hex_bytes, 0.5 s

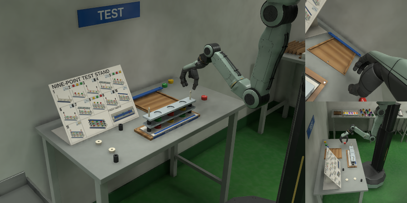R 214 741 1785, 0 100 -1, -68 0 73, 47, tips 20 23 148, 31 89 150, 9 89 149, -13 48 80. Base. Camera 863, 0 43 90, 100 0 0

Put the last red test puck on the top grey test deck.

2F774C9668018197DA969800800800800800800800800800800800800800800800
